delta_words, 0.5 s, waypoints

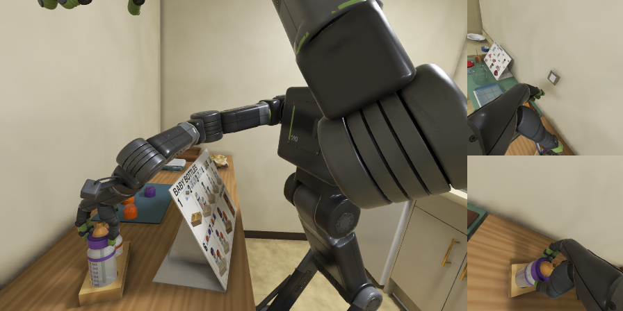R -275 333 427, 0 100 0, -96 0 28, 44, tips 15 18 124, 24 76 125, 6 77 125, -10 43 56, -22 42 51. L -176 -105 299, -70 58 41, 43 -12 90, 96, tips 15 12 123, 21 -106 124, 4 -106 125, -13 -107 122, -28 -104 102. Base. Camera 1300, 2 26 97, 100 -9 0

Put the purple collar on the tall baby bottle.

R up 1 ccw 1 open 2t500498500i500501500m500501500r500500500l500500500 L left 1 near 1 B500500500
